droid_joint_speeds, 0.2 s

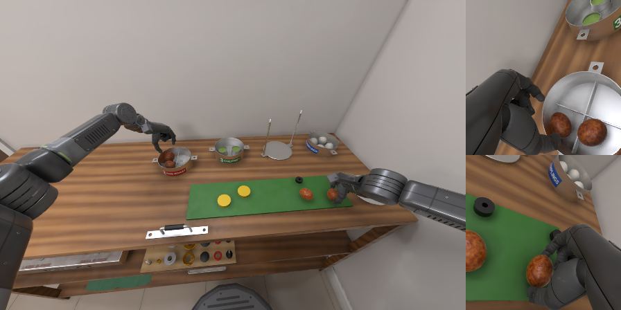R joints 30 90 -46 123 42 -58 73, 400 -429 31, 0 0 -100, 92 -38 0, 30, tips 15 15 124, 15 76 125, 7 44 72, -10 40 64, -21 39 58. L joints 85 34 -77 54 95 -58 -25, 670 226 97, 0 0 -100, -76 65 0, 35, tips 15 -12 124, 15 -81 125, 6 -43 74, -10 -40 66, -21 -39 60. Torso joints 265. Base. Head -6 39. Camera 109 -10 540, 73 -8 -68, -10 -99 1

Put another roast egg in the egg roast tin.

[0.00, 0.00, 0.00, 0.00, 0.00, 0.00, 0.00, 0.85, 0.000, 0.010, 0.000, 0.005, -0.016, -0.005, 0.000, 0.000, -0.009, 0.000, 0.003, -0.009, -0.005, 0.003, -0.004, 0.00, 0.00, 0.00, 0.00, 0.00, 0.00, 0.00, 0.63, 0.000, 0.000, 0.000, 0.000, 0.000, 0.000, 0.000, 0.000, 0.000, 0.000, 0.000, 0.000, 0.000, 0.000, 0.000, 0.000, 0.000, 0.000, 0.00, 0.00, 0.00]
